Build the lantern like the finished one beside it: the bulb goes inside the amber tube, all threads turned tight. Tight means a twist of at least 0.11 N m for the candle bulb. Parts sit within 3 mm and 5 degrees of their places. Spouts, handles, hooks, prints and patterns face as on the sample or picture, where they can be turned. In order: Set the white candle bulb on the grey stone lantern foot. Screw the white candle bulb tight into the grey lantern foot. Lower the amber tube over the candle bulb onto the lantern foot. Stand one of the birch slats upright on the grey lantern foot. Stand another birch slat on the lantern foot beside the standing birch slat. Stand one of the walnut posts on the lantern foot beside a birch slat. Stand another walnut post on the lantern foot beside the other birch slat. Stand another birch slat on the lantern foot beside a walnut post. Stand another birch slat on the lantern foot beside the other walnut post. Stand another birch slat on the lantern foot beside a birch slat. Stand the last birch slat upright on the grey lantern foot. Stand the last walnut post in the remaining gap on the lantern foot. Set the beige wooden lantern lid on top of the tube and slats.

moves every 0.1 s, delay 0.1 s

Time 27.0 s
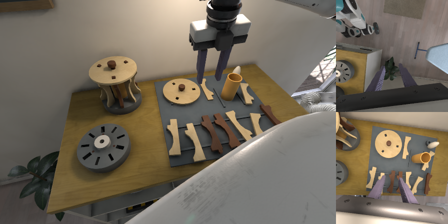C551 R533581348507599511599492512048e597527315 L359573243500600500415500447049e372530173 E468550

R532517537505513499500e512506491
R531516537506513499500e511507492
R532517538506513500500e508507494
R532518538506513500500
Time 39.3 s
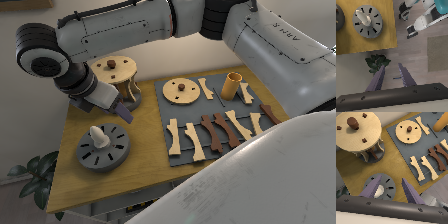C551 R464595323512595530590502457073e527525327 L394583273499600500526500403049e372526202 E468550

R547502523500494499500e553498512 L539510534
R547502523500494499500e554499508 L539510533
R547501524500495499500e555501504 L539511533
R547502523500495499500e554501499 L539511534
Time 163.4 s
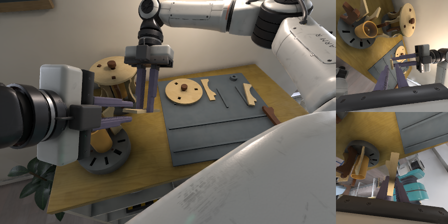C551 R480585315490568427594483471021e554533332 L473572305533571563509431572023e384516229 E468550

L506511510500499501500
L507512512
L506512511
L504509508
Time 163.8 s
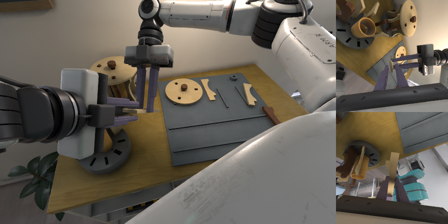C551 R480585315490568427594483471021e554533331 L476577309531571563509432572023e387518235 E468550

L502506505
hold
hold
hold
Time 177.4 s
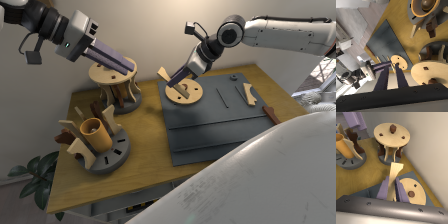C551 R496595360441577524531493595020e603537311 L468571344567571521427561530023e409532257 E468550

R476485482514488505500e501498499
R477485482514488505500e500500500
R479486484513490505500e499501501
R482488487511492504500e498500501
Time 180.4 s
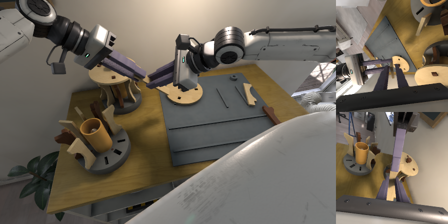C551 R481585348426561529508465593020e603537311 L475578346567571521426561529023e413536259 E468550

hold
hold
hold
hold
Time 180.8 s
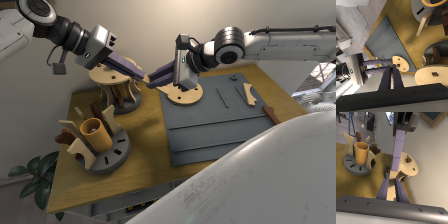C551 R481585348426561529508465593020e603537311 L476578346567571521426561529007e413536259 E468550

R500500500500500500510
R500500500500500500509
hold
hold
R501500500
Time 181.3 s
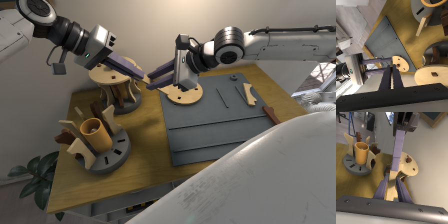C551 R481585348426561529508465593029e603537311 L475578347567571521426561529007e413536259 E468550

R505497499
R510495497501500499500
R518495499502498497500 L499499498501502501500
R526499503503496494500 L498500496502503503500
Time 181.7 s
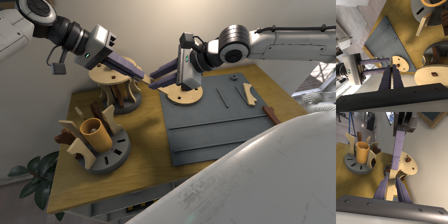C551 R485584347427562529506463593029e607537307 L475578346567571521426561530007e413536259 E468550

R533506508504494491500 L496501494503505506500
R537513512505492489500 L494501491504507508500e495489497
R540517515505490488500 L492501487505509510500
R542518515505489486500 L491501485505511512500
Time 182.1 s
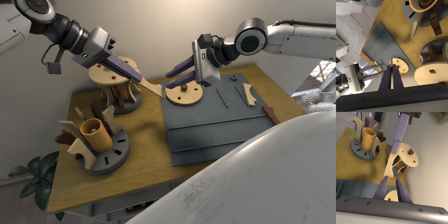C551 R501589352434571526489457590029e612537301 L473579342560578519423549541007e410533258 E468550

R543518515506488486500 L491502485505512513500
R544518516506488487500 L490501485504513513500
R544518516505488487500 L490501484504513513500
R543518516504487486500 L490501485504513512500
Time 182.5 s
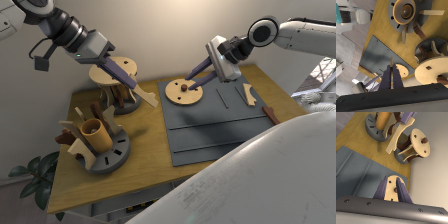C551 R521597359446581521464455582029e615537297 L468580336547587515425530559007e408528256 E468550

R543517516503487487500 L490501485503514512500
R543517516503487487500 L490501485502514512500
R544518516503486487500 L491501484501514512500e502485497
R543517516503486488500 L490500484501514512500e502487498
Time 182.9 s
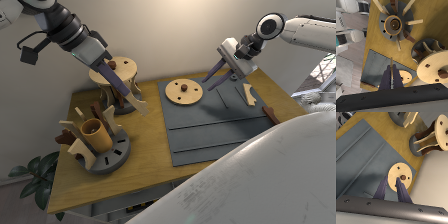C551 R540604366459590515440461570029e614537298 L464580329533594510435515575007e408522255 E468550

R543517515502486488500 L490500485501514512500e501489497
R544517515501486488500 L490500485500514511500
R544517516501485488500 L490500485499515511500
R543517516500485488500 L490500485499515511500
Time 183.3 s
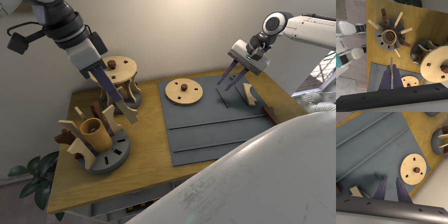C551 R560611373472596508420472554029e612538301 L460580322517598505452504588007e409518254 E468550

R543516516500485489500 L490500485499514510500
R544516516500485489500 L491501485498513510500
R544516516499485489500e487500516 L492505488498511508500
R543516515498485490500e484500518 L494509492498509506500
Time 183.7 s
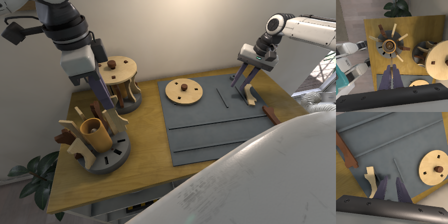C551 R579619380487599502407487534029e607539307 L455581316503600501470500595007e409516254 E468550

R538514514498487491500e484501517 L496511495499505503500
R532511512498489492500 L499510497500502501500
R523507509499492494500 L500506499
R514505505500495496500
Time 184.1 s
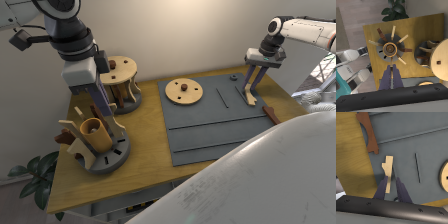C551 R593624385498600497402498518029e600539314 L455585314500600500475500597007e409517254 E468550

R507502503500497498500
R502501501
hold
hold
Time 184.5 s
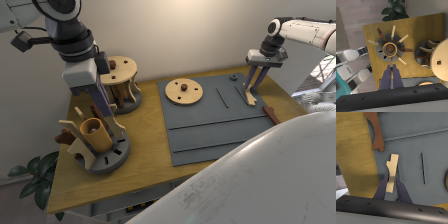C551 R595625385500600497401500515029e599540314 L455585314501600500475500597007e409517254 E468550

hold
L500506500
R500502501 L500511500
R500504501 L499514500
R499504500 L499515500
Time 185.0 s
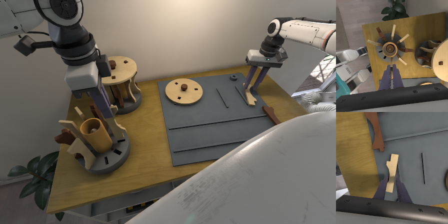C551 R595625386500600497401500515029e599540315 L455588314501600500475500597007e408519255 E468550

R499505500 L500513500e501503502
R500506500 L500511500
R500508500 L500509500
R500508500 L500510500
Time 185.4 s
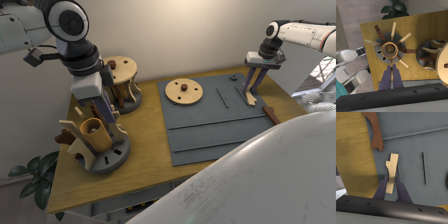C551 R595628386500600497401500515029e598541315 L454593315500600500475500597007e408521255 E468550

R500507500 L500510500
R500506500 L501510500
R500505500 L500510500
R500504500 L500510500
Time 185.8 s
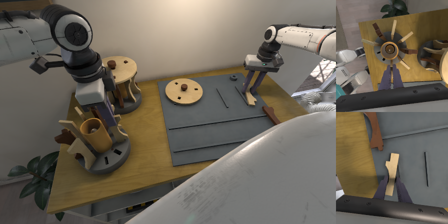C551 R595631386500600497401500515029e597542316 L454597314500600500475500597007e408523255 E468550

L500510500
L500510500
L500511500
hold
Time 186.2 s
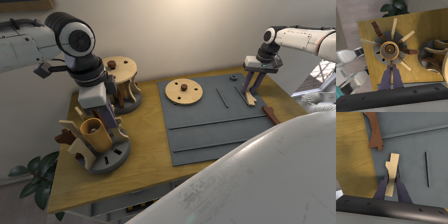C551 R595631386499600497401500515029e597542316 L454599315500600501475499597007e408524256 E468550

hold
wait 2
R499501502
hold
hold
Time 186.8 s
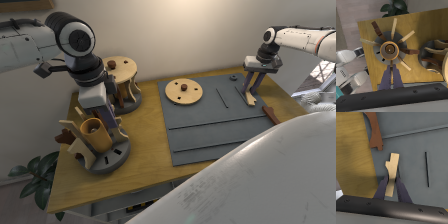C551 R594631386500600497401500515029e597542316 L454599315500600500475500597007e408524256 E468550

hold
L500507500
R500500501500500500470 L500503500499500500516
R500500501 L500502500
hold
L500500500
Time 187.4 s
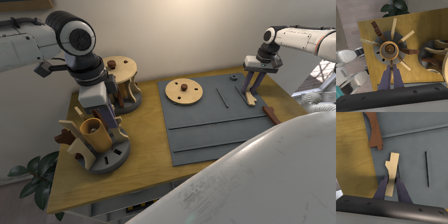C551 R595631386500600497401500515022e597542316 L454599314500600499475501597023e408524256 E468550

hold
hold
R500499500 L500499500
R500495500 L500494500
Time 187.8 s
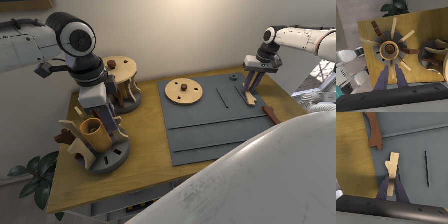C551 R595631386500600497401500515021e597542316 L455599314500600500475500597023e408524256 E468550

R499489500 L500488500
R496481498500499501500 L499480501501499499500e499489497
R492477496501497502500 L499474502501498498500e499486496
R483481493502494503500 L500477503501495496500e498491497
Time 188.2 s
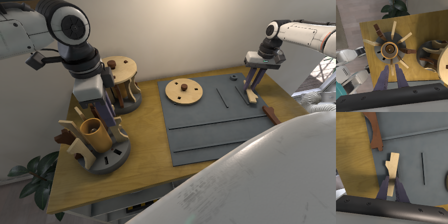C551 R593624385498600498401499513021e600540313 L454591315501600501473500596023e408519254 E468550

R473487490503490505500 L500485505501492494500e495496496
R464489488504487507500 L498490507501488492500
R459489486505485508500 L498492509501486490500
R458489484506484507500 L499493509501485489500
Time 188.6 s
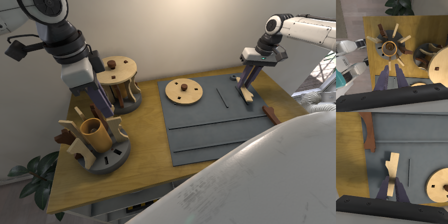C551 R578618380489599504401490494021e607538307 L454585318513599503458502591023e405519252 E468550

R458489484506484507500 L499493510501485489500
R457489485506484508500 L499492510500485488500
R457489485507484507500 L498492509499485488500
R457489484508484507500 L498492510499485488500
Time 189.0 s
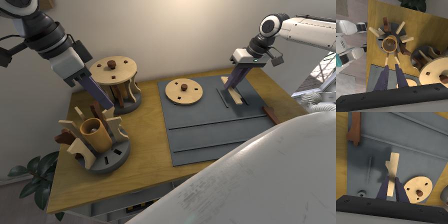C551 R559613373478597510407482468021e611538302 L453582322529595508439512579023e400523250 E468550

R458489484509484507500 L498492510499485488500
R458489485509484506500 L499492509498486488500
R458488485509485506500 L499492509497486488500
R457488485510485506500 L499492510496487488500e496504496
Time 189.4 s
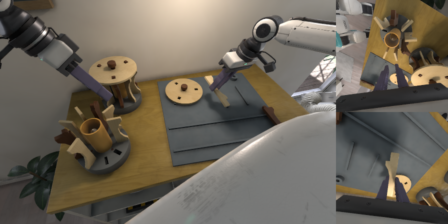C551 R540608366466592517419481445021e613537299 L453578326544589513427527563023e397526247 E468550

R457488484510485505500 L498492510496487487500
R457488485511486505500 L498491510496487487500
R457488485511486505500 L497491509495488487500
R458488484511486504500 L498491509495488487500
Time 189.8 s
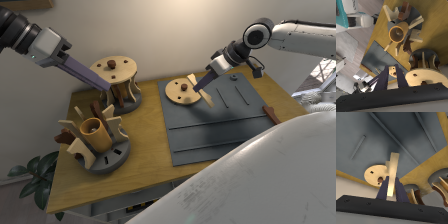C551 R521602360455586524435487425021e613537300 L452574331558580517423546545023e395529247 E468550

R459488484512486504500 L498492509495489488500
R458487484513486504500e492498510 L498493507496492490500
R458487485513487504500 L499495505496494493500
R458488485513488503500 L500498503498496496500
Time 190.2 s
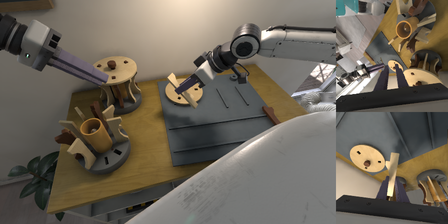C551 R502598353445578529453500412021e609538305 L451572334567572520426560531023e395532246 E468550

R458488484514488503500e485498516 L501499501e500502499
R458487484514488503500e482498519
R458486485515488503500e479499519 L500500500500500500500
R459488484515489502500e476499520 L500500500
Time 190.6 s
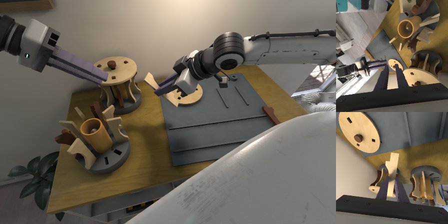C551 R484592346436569535469519407021e601537313 L451571334568571521427561530023e395533246 E468550

R459487484515490502500e473501520 Le500500501
R463488486514491502500e475504518
R469490488512492502500e476504514
R478493492508494501500e482503510
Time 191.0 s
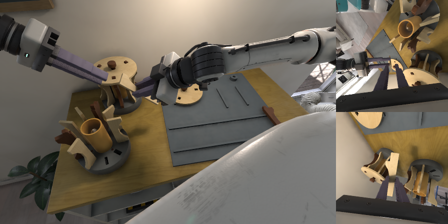C551 R467587339430559539481538409021e589538321 L451571334568571521427561530023e395533246 E468550

R486495495505497501500e489499507 Le500496500
Re495499503
R499499499
hold
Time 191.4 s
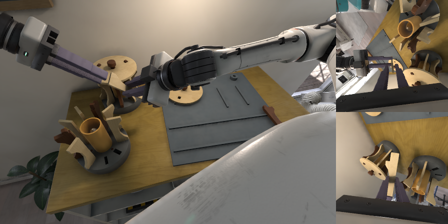C551 R464584338428557540483541410021e586537323 L451570334568571521427561530023e394532246 E468550

hold
hold
L502502501
L504505502500501500500
L507509503501502500500
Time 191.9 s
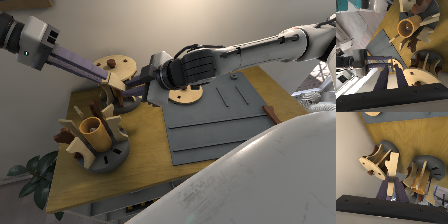C551 R464584338428557540483541410021e586537323 L452571334568571520427561530023e395532247 E468550

L510511504
L512513504
L512513503
L509509502
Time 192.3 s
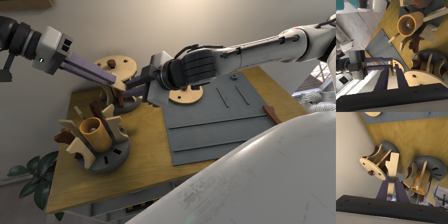C551 R464584338428557540483541410021e586537323 L457576336568571520427561532023e397535249 E468550

L505505502
L502502501
L501501500
L500500500500500500477
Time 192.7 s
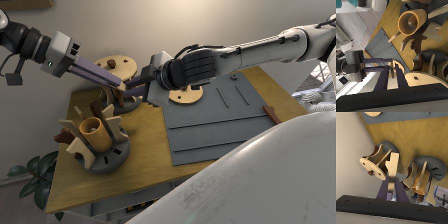C551 R464584338428557540483541410021e586537323 L458578336568571520427561532023e398536249 E468550

hold
hold
hold
hold
hold
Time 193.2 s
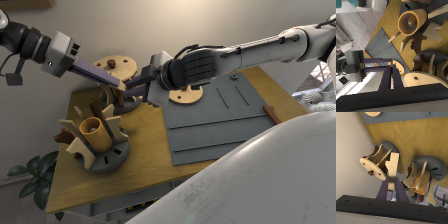C551 R464584338428557540483541410021e586537323 L458578336568571520427561532007e398536249 E468550

R500500500501500500516
hold
hold
hold
hold
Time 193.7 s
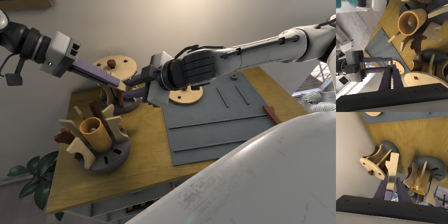C551 R464584338428557540483542411037e586537323 L458578336568571520427561532007e398536249 E468550

hold
R501500500
R505497498499500500500
R511495496
R521496496497502499500 L500498498501502501500
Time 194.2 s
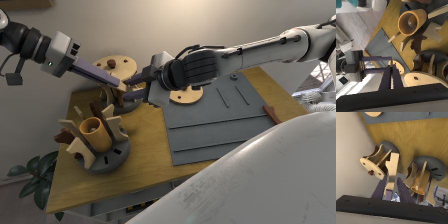C551 R465584337428557540484541410037e589537322 L458578336568571520427561532007e398536249 E468550

R531500496493504498500 L499497497503504502500
R540507499490506497500 L499493495505506504500
R546513502487508496500 L498490492507509506500e496488496
R550516502486510495500 L498487490509512508500
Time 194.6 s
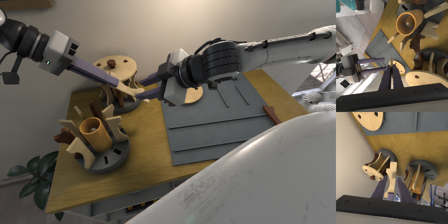C551 R480585336433564538478531408037e602535312 L458576335566572519427555541007e397533248 E468550

R552517502486511495500 L497487489509513509500
R553518502486512494500 L497487488509514509500
R553517503486512494500 L497485489509514508500
R553517503486512494500e521506468 L497485488509514508500
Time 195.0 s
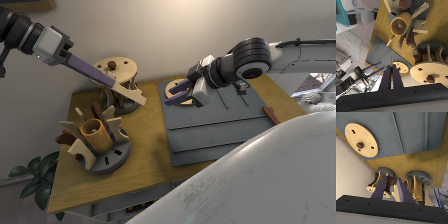C551 R503594337444576533464513408037e615538296 L456571330560578517432538562007e395529247 E468550

R554517503487513494500 L497485488509515509500e499486496
R553516503488513493500 L497486489508515509500
R553516503488514493500 L497485489507515508500
R554517502489514493500 L496486489507515508500
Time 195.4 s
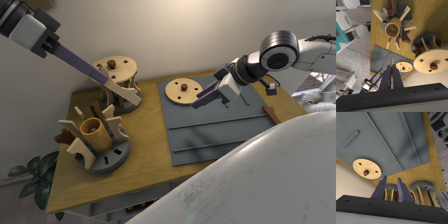C551 R527600338457586526447500415037e622538283 L455564325553584515444521580007e395523245 E468550

R554517502490514492500 L496486489507516508500
R554516502490515492500e505489485 L497485488507516508500e501496500
R553516503491515492500e504485488 L497486488507516508500e501487497
R554516503491515492500 L497486489506516508500e502482495
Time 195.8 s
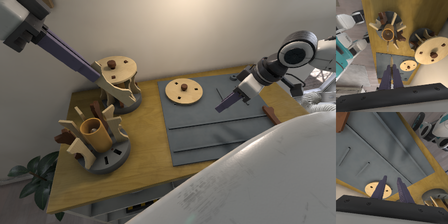C551 R551608339472594520429494430037e625534275 L454557320545588513464505593007e395519244 E468550

R554515502492515492500 L497485489506516507500
R554515502493515491500 L497486489505516507500
R554515502493515490500 L496486489505516508500
R554515503494516490500 L497489489505517508500
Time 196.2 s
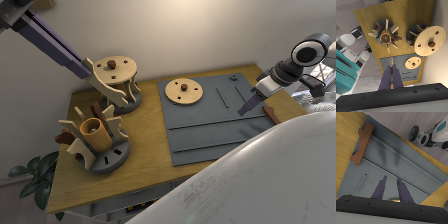C551 R575615340488598513414496449037e626532272 L452551315538592511488493599007e396513243 E468550

R554515502495516491500 L497492488504517507500
R551514502495515491500e500499501 L497495488504517507500
R547513502496513491500e499502504 L496498489504517507500
R536510502497510493500 L496500489503517507500
